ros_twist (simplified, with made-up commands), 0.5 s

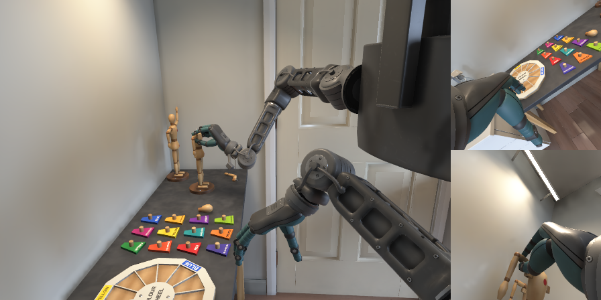R 416 -623 257, 77 -63 -9, 10 -3 99, 5, tips 13 29 124, 17 55 126, 6 44 68, -10 42 61. L 389 0 136, 0 -2 -100, -90 43 -1, 96, tips 15 12 123, 21 -106 124, 4 -106 125, -13 -107 122. Camera 607 481 524, -26 -92 -28, -96 28 -5

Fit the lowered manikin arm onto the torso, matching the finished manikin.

right_twist: {linear: {x: 0.000, y: 0.000, z: -0.006}, angular: {x: 0.00, y: 0.01, z: -0.01}}
right_gripper: {position: 0.000}
right_thumb: {thumb_x: 0.000, thumb_y: 0.000, thumb_z: 0.000}
right_index: {index_x: 0.000, index_y: 0.000, index_z: 0.000}
right_middle: {middle_x: 0.000, middle_y: 0.000, middle_z: 0.000}
right_ring: {ring_x: 0.000, ring_y: 0.000, ring_z: 0.000}
left_twist: {linear: {x: 0.000, y: 0.000, z: 0.000}, angular: {x: 0.00, y: 0.00, z: 0.00}}
left_gripper: {position: 0.096}
left_thumb: {thumb_x: 0.000, thumb_y: 0.000, thumb_z: 0.000}
left_index: {index_x: 0.000, index_y: 0.000, index_z: 0.000}
left_middle: {middle_x: 0.000, middle_y: 0.000, middle_z: 0.000}
left_ring: {ring_x: 0.000, ring_y: 0.000, ring_z: 0.000}
